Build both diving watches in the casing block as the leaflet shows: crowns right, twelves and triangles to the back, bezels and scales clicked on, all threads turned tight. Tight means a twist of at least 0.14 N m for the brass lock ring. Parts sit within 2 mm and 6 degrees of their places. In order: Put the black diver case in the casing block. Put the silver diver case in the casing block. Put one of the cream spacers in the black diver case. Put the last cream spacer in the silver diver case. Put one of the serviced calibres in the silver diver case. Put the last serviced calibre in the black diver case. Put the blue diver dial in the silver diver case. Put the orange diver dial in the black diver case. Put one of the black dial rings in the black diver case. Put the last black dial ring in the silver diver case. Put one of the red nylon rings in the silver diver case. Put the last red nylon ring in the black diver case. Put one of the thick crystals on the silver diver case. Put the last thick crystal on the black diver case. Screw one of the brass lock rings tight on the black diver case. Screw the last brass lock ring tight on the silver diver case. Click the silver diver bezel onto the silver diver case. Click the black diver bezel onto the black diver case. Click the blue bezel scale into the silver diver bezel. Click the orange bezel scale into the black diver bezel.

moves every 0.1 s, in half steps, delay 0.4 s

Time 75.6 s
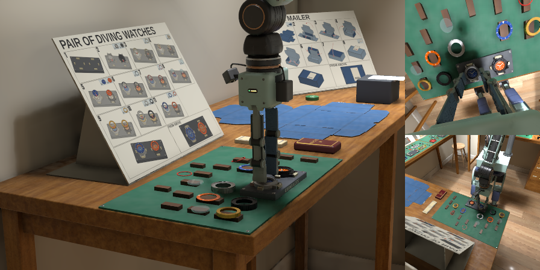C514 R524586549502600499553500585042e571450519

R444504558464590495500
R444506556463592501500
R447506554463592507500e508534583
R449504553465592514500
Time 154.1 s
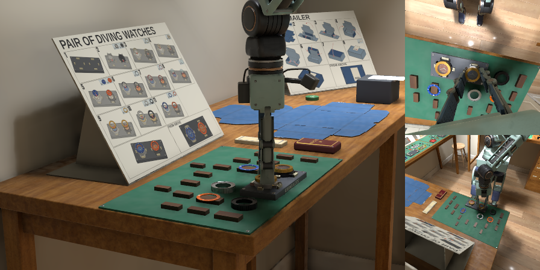C514 R525587549500600498485498401040e563469488

hold
R500500500500500500500
hold
hold
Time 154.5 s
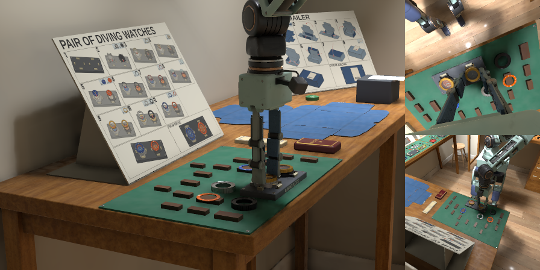C514 R524587548500600499440499420040e562472484

hold
R499500502500500500511
hold
R500500500
hold
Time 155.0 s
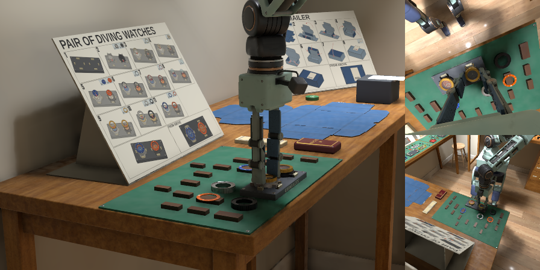C514 R524587548500600499439499421040e562472484

R501500498500496500500
R499500502502460501500
R500500506502418499500
R501500504501394498500e505474528
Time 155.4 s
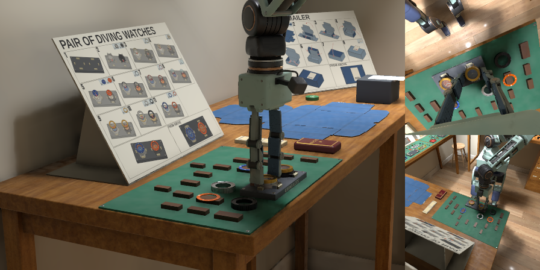C514 R524587549500600499439499421051e562472484

R498500501498390499500
R498500499498390499500
R500500500500392500500e507474529
R500500500500390500500
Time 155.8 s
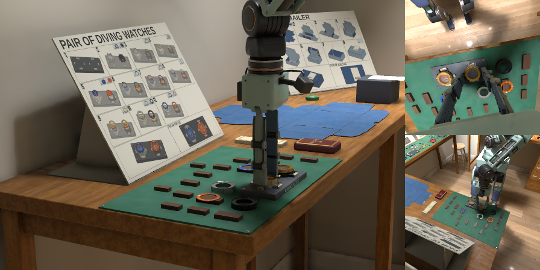C514 R524587549500600500467500406051e563470486

R501500498499390498500
R500500500499390498500
R498500499498390499500
R501500498498392499500e512478534
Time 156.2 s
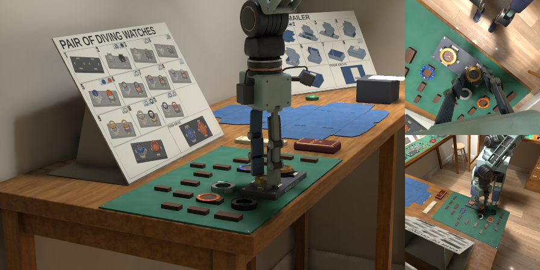C514 R524587549500600500548500412051e564463493

R501500498498392499500
R501500498498388499500
R500500500500390500500
R502500499500392500500
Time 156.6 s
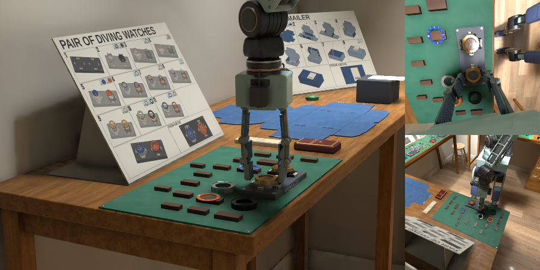C514 R524587549501600500597499477051e566458502

R501500498498390499500e509486535
R500500500498388499500
R500500500498390499500
R501500498498392499500
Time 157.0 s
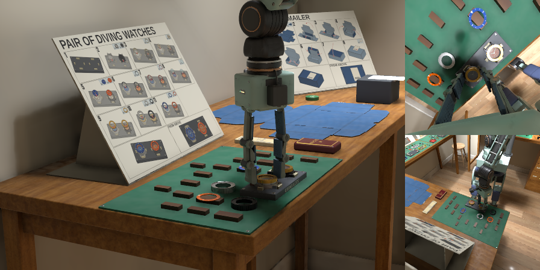C514 R524587549500600501583499556051e569453510

R501500498498390499500
R500500500500390500500
R502500501500390500500e510494532
R502500499498392499500
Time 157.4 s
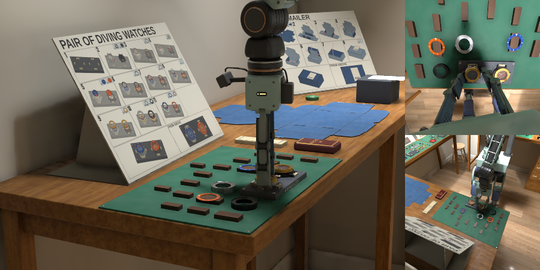C514 R524587549500600500513500599051e571450518

R501500498498390499500
R500500500498390499500
R500500500498390499500e508500533
R500500500498388501500
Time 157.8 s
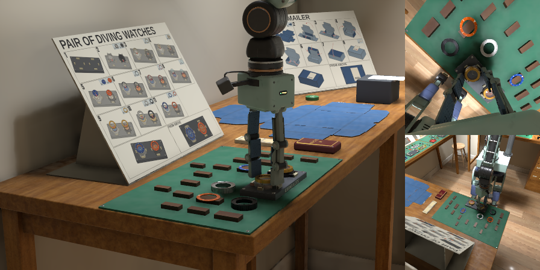C514 R524587549500600501436499576051e574449526

R498500499498390501500
R500500500498392499500
R500500500500394500500
R500500500499428502500
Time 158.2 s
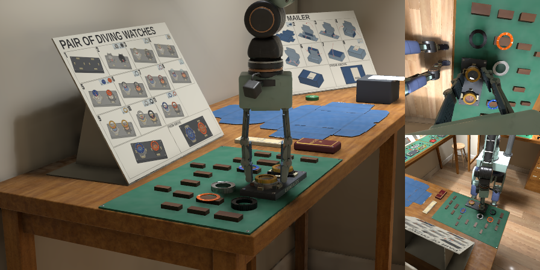C514 R524587549500600500400500503051e576448535

R501500498499472502500
hold
R500500500
R499500502498502499483
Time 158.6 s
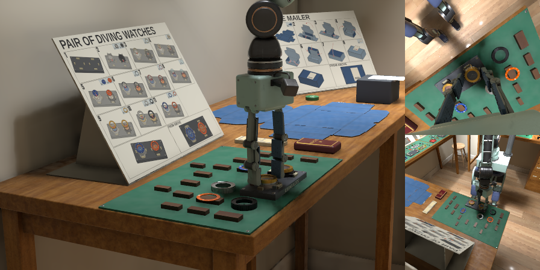C514 R524587549500600500431500428051e578449543

hold
R500500500
hold
hold
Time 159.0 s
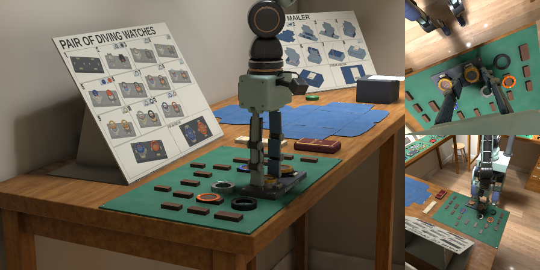C514 R524587549499600500441500420051e578449544

R501500498500500500493
R501500498500504500504
R501500498500538500500e493498480
R500500500501582498500
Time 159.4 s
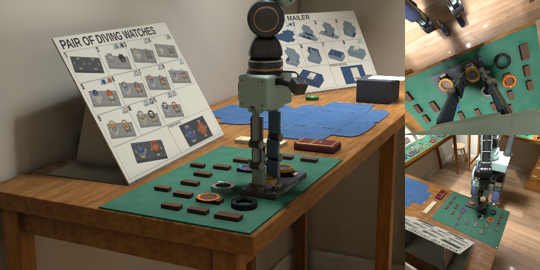C514 R524587549500600499440499420040e579449545

R500500500502604499500
R500500500502608499500
R500500500502610501500
R500500500502612501500
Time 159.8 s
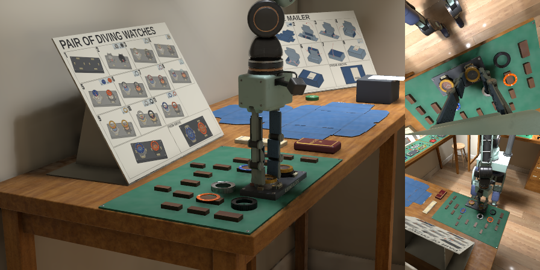C514 R524587549499600499431499428040e578448543

R500500500502610499500
R499500502501610498500
R499500502500610500500e488506458
R499500502502610501500
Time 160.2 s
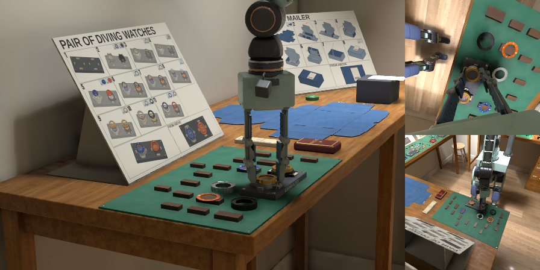C514 R524587549499600500400499501040e576448535

R500500500502608499500
R501500502502610499500
R501500502502610501500
R501500502502612501500
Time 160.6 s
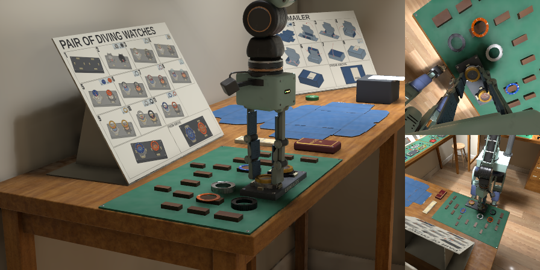C514 R524587549499600500434500575040e574448527

R499500502500610500500
R499500502500610500500
R499498502502610499500e487518453
R499498502502608499500
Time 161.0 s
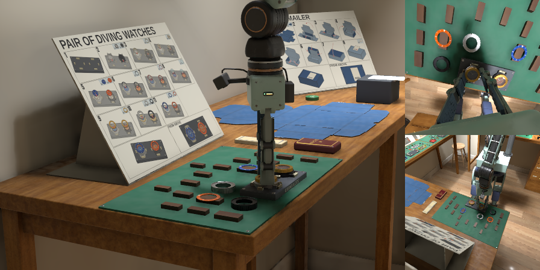C514 R524587549500600500511500599040e571450518

R499500502502610501500
R501500502502610501500e489520456
R499500502502612501500
R499500502504612501500
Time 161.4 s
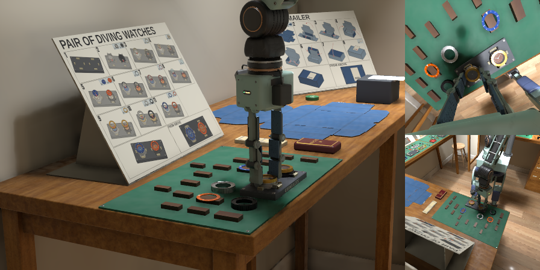C514 R524587549500600500581500559040e569453510

R499500502504610501500
R499500502502610501500
R499498504502610501500e490530460
R499498504502610501500
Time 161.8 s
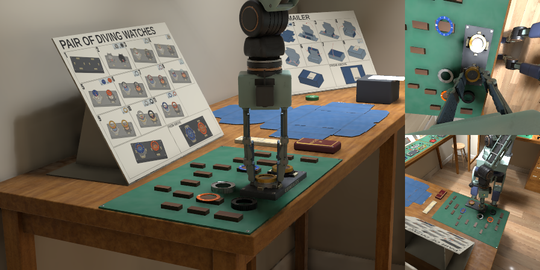C514 R524587549501600499598499479040e566458502

R497498503504610501500
R497500503504610501500
R497500503504610501500e493534465
R497500505501608502500
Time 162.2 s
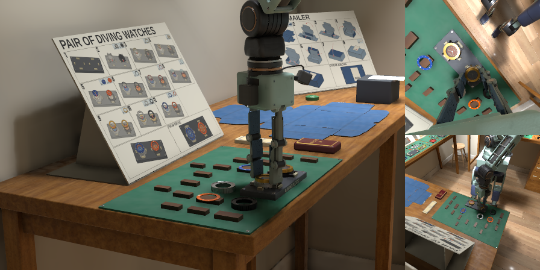C514 R524587549501600499550499413040e564463493

R497500505501574502500
R497500505502530501500
hold
hold
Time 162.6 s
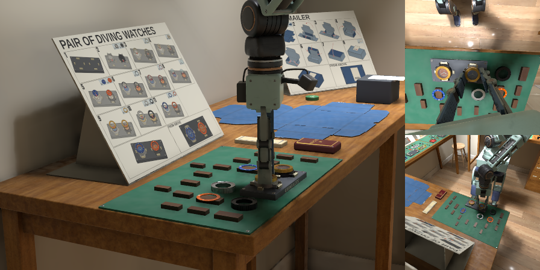C514 R524587548501600499470499405040e562470486

hold
R500500500500500500500
hold
hold
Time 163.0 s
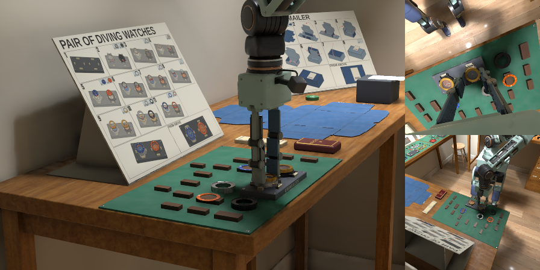C514 R524587549500600499440499420040e562472484

hold
R500500500500500500500
hold
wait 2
R500500500500500500511
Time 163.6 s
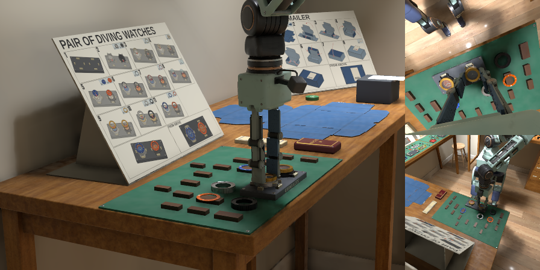C514 R524587549500600499439499421040e562472484

hold
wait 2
R500500500502488501500
R499502502502448501500
R499502502500408500500
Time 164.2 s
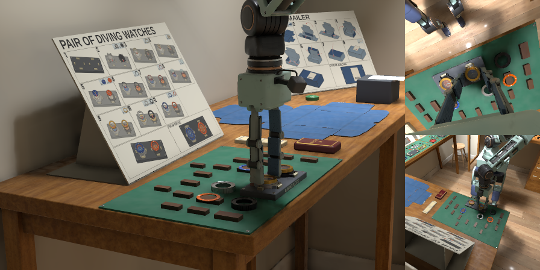C514 R524587549500600499439499421051e562472484

R499500504500390500500e507472531
R499500502500390500500
R501500498498390499500
R501500498498390499500
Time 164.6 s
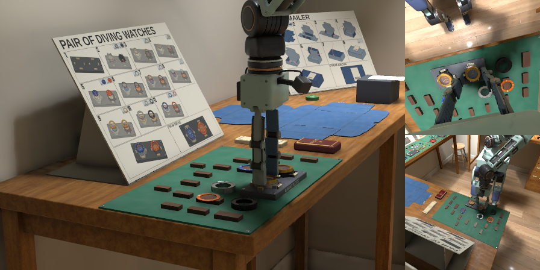C514 R524587549500600500462500407051e562471485

R500500500500390500500e508474531
R500500500501392498500
R500500500499390498500
R500500500498390499500
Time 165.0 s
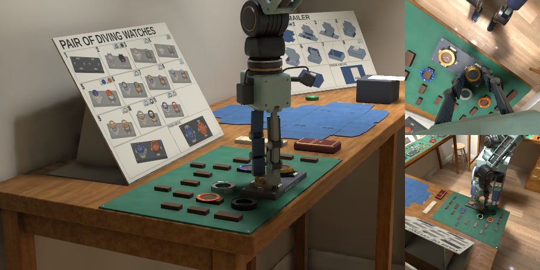C514 R524587549500600500544500410051e564464492

R502500501498390499500e511478536
R502500499498392499500
R498500499498390499500
R500500500500390500500
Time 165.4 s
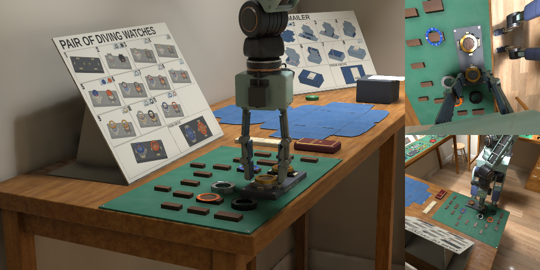C514 R524587549501600500596499473051e566458500

R500500500500390500500
R501500498498390499500e509488535
R500500500498390499500
R501500498498392499500
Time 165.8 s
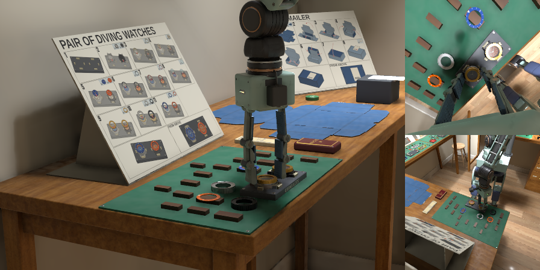C514 R524587549500600500585500553051e568454509

R500500500498390499500
R500500500498390499500
R500500500500390500500
R501500498500390500500e508494531
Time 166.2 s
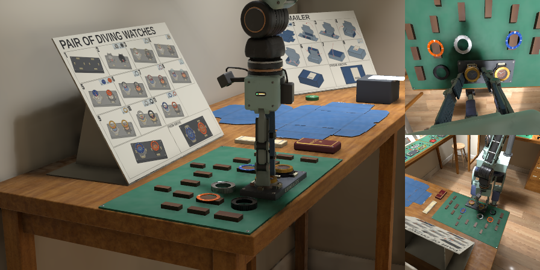C514 R524587549500600500517500599051e571451517

R501500498498388499500
R500500500498390499500
R500500500498392499500
R501500498498392501500e510500534
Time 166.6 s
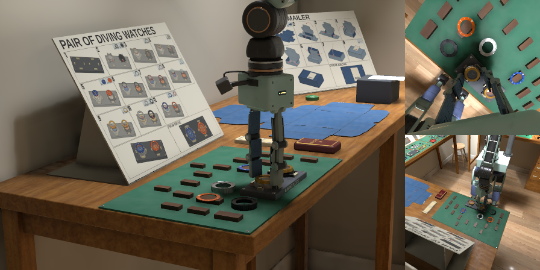C514 R524587549500600501439499579051e573449526

R501500498498390501500
R500500500498390499500
R500500500500390500500
R500500500499400502500
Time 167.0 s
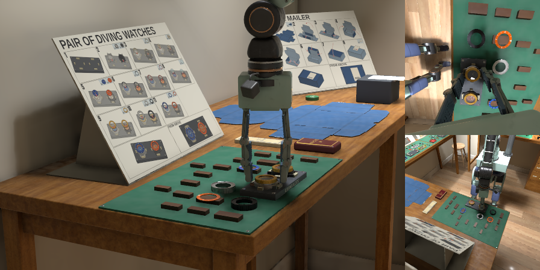C514 R524587549500600500400500507051e575448534

R501500498498442501500
hold
hold
R500500500500502500469
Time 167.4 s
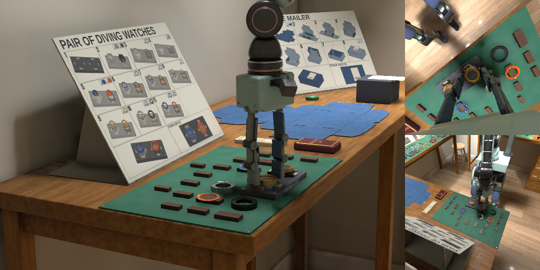C514 R524587549500600500428500431051e577448542

hold
hold
R498500499500500500500
hold
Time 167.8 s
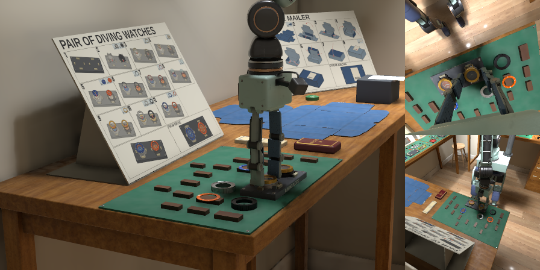C514 R524587549500600499440499420051e578449545

hold
hold
R498500499500530500500
R498500499500574500500
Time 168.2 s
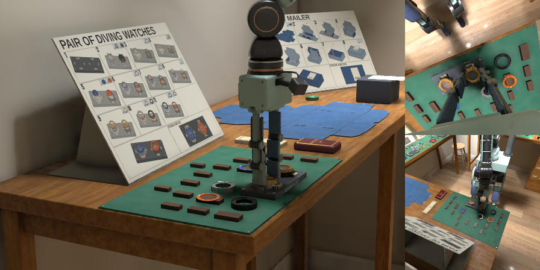C514 R524587549500600500440500420040e578449545

R498500499502602501500e488496458
R500500500502610499500
R500500500502608499500
R499500502502608499500
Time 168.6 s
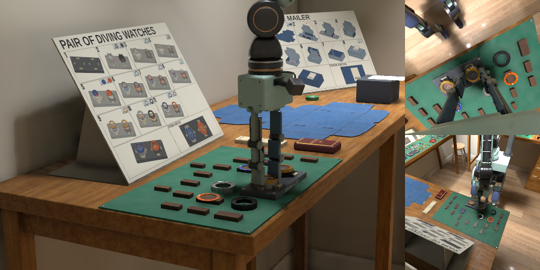C514 R524587549500600499427499431039e578449544

R499500502502610501500
R501500502502612501500
R501500502502610499500e488504458
R501500502501608498500
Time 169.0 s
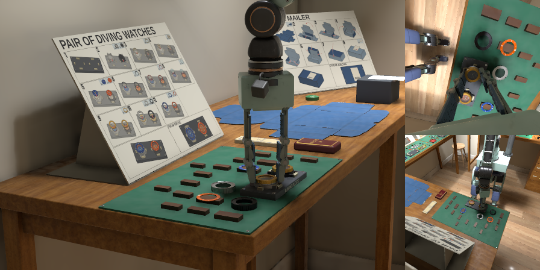C514 R524587549499600500400499506039e576448536

R501500502501612498500
R501500502502610501500
R502500501502610499500e487510453
R502500501502608499500
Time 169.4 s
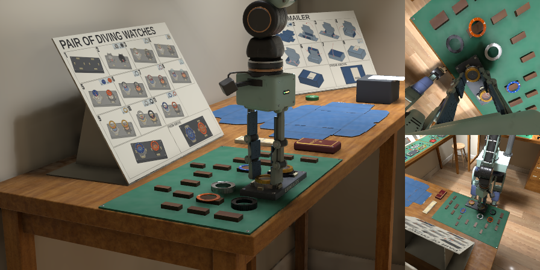C514 R524587549500600500438500579039e574448528

R501500502502608499500
R501500502502612501500
R502500501502610501500
R502500501502608501500e489518456
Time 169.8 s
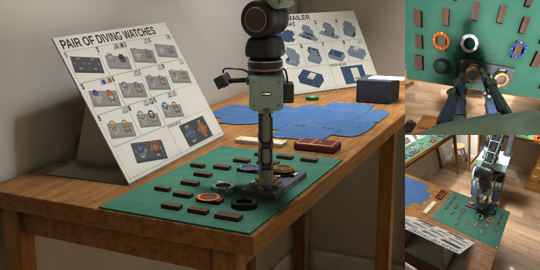C514 R524587549500600500517500599039e571450519

R500500500502608501500
R499500502502612501500
R499498502500612500500
R499498502500610500500
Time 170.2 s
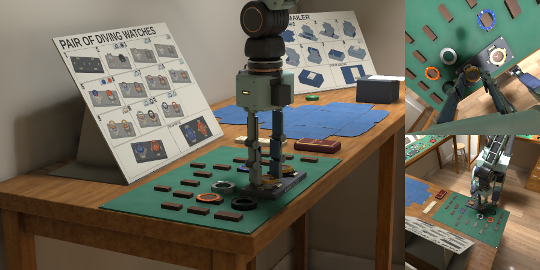C514 R524587549500600500585500553039e569453511

R499500502502610501500e489528456
R499500502504610501500
R498500501502612501500
R497500503502610501500
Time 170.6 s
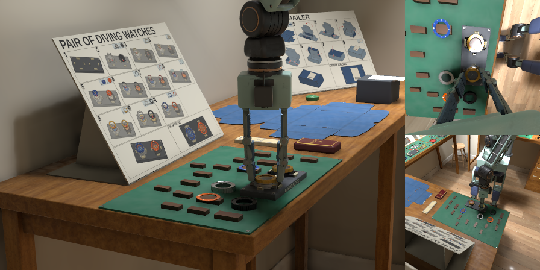C514 R524587549501600499596499472039e567457502

R497500503502608501500e491530463
R497500503503610503500
R497498503503602503500
R497498505502586501500
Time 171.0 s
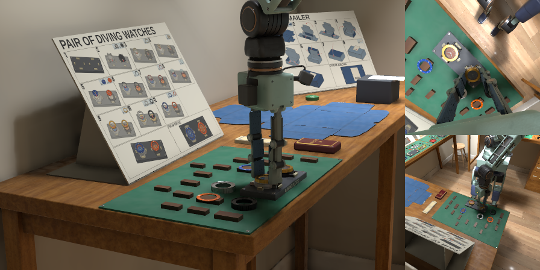C514 R525587549501600499544499410039e564463494

R497498505502566501500e495522480
R497500505503550503500
R497500505503532503500
hold
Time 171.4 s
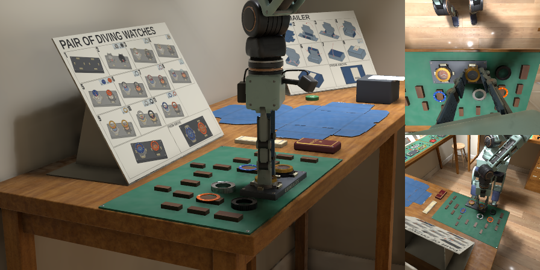C514 R525588548500600499468499405040e563469487

hold
R497500505502502501500
R500500500500500500500
hold
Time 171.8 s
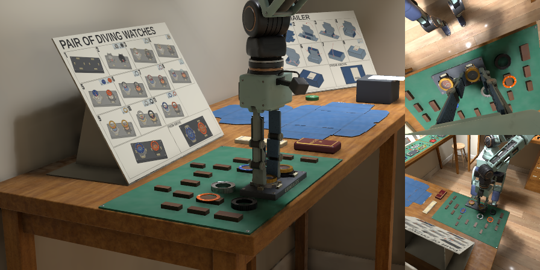C514 R525588548500600499440499420040e562472484

hold
hold
R499500502500500500511
hold
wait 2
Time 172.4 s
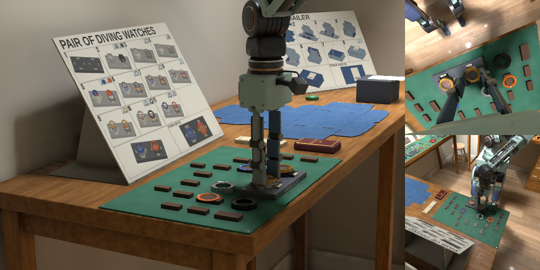C514 R525588548500600499441499420040e562472484

hold
hold
R499498502502500501506
R497494503502494501500
R497490503500460500500
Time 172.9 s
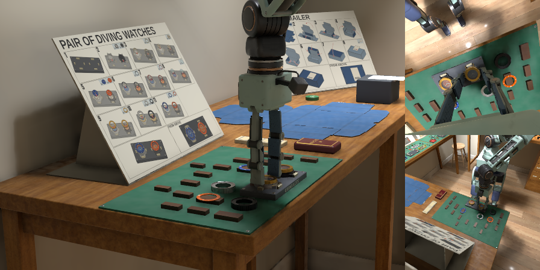C514 R525587548500600499441499420051e562472484

R497488503500420500500
R491486502500400500500e508472525
R484486504501400498500
R476490504501400498500
R471494507498400499500
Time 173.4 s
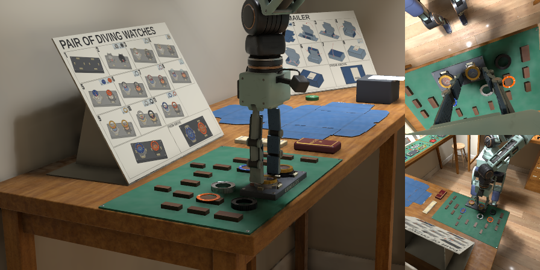C514 R524586549500600500451500413057e563471485

R467496508498398499500
R463498507500400500500e491496533
R461500508500398500500e490500532
R463504509498400499500e490500539
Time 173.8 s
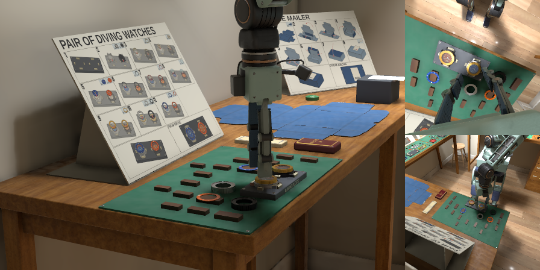C514 R521584550500600500524500403057e564465491

R465504509498398499500e491498541
R469506507500400500500e492498537
R474510504499398502500e494496538
R481514503498400501500e496496538
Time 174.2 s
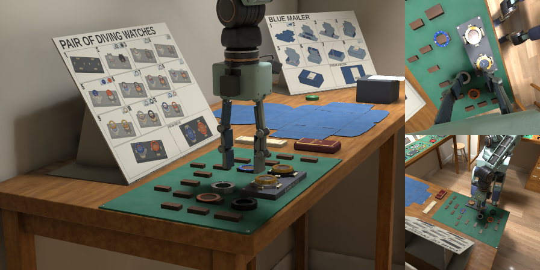C514 R513583552501600500585500448057e562463499

R487512503498400499500e499496537
R494512500498404499500e502494533
R498510499499420502500
R500506500499442502500
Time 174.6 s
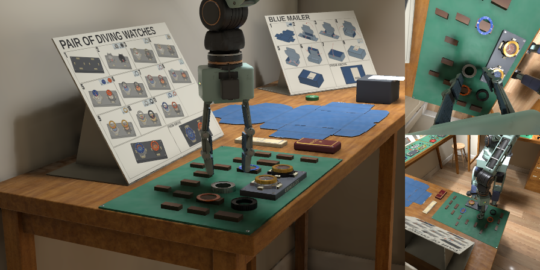C514 R506585553501600500597499523057e560463508

R500502500500470500500
hold
hold
hold
